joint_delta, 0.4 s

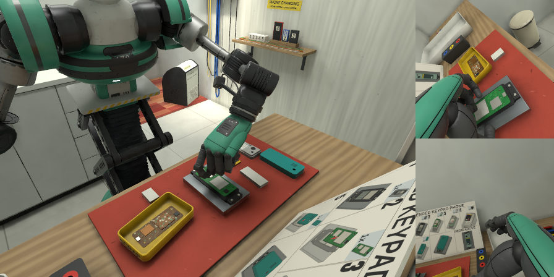R joints 2 28 54 139 78 -78 37, 406 -345 274, 51 66 -55, 86 -39 33, 96, tips 15 -12 123, 21 106 124, 4 106 125, -13 107 122, -28 104 102. L joints 67 26 -52 83 80 -79 -43, 545 31 53, 3 3 -100, -6 100 3, 32, tips 16 -14 109, 16 -79 109, 6 -44 74, -10 -40 66, -22 -39 59. Torso joints 212. Base. Camera 871 -253 425, -66 51 -55, 61 79 0

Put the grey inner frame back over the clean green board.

L431645545622564496477499t500500500i500500500m500500500r500500499l501500500 B500500500
